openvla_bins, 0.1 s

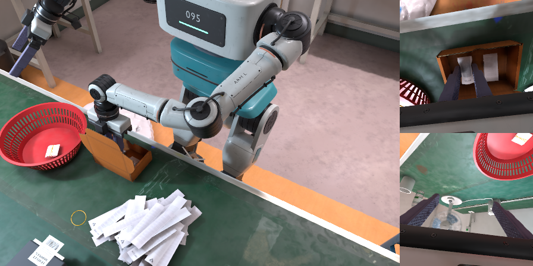R -553 -225 1030, -68 62 39, 28 72 -64, 128. L -272 67 1104, -4 73 68, 86 37 -35, 27. Base. Camera 881, -1 -67 -74

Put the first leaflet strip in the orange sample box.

128 128 128 128 128 128 255 128 128 128 128 128 128 79 128 128 128
